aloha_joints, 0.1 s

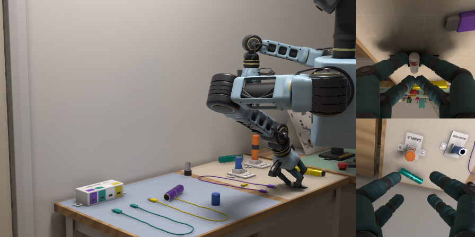R joints 124 84 -110 107 -83 103 123, 405 -419 240, 0 0 -100, 17 99 0, 37, tips 19 -27 131, 19 27 131, -19 25 131, -19 -26 131. L joints 88 -8 -119 104 -102 25 93, 198 -206 27, -24 -55 -80, 91 -41 1, 14, tips 19 13 131, 19 -17 131, -19 -7 131, -19 7 131. Torso joints 662. Base. Camera -50 1586 536, 34 -92 -17, -94 -35 1
[1.541, -0.147, -2.080, 1.813, -1.777, 0.442, 1.617, 0.13, 0.019, 0.013, 0.131, 0.019, -0.017, 0.131, -0.019, -0.007, 0.131, -0.019, 0.007, 0.131, 2.168, 1.474, -1.916, 1.866, -1.441, 1.793, 2.141, 0.33, 0.019, -0.027, 0.131, 0.019, 0.027, 0.131, -0.019, 0.025, 0.131, -0.019, -0.026, 0.131, 0.662, 0.000, 0.000, 0.000]

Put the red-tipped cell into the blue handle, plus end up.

[1.541, -0.147, -2.081, 1.812, -1.777, 0.441, 1.617, 0.00, 0.019, 0.008, 0.129, 0.019, -0.008, 0.128, -0.019, 0.000, 0.127, -0.019, 0.000, 0.127, 2.167, 1.474, -1.916, 1.865, -1.441, 1.793, 2.140, 0.33, 0.019, -0.027, 0.131, 0.019, 0.026, 0.131, -0.019, 0.025, 0.131, -0.019, -0.026, 0.131, 0.662, 0.000, 0.000, 0.000]
